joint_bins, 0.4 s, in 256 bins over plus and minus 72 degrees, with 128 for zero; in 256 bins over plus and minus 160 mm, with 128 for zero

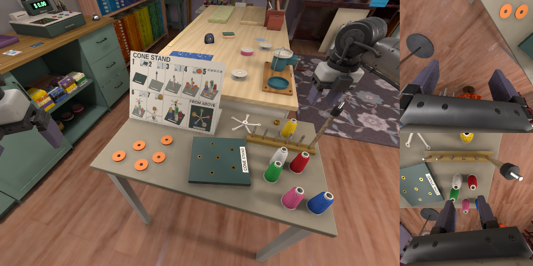R joints 112 67 -98 80 -83 104 -141, 519 -521 285, 0 1 -100, -43 -90 -1, 41. L joints 118 37 -102 87 112 -97 48, 556 217 337, 0 0 -100, 0 -100 0, 94. Torso joints 574. Base. Head -20 47. Camera 235 -27 604, 64 -23 -73, -34 -94 0

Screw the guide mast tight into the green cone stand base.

128 131 129 110 121 130 121 112 128 128 128 128 128 128 128 255 128 128 128 128 128 128
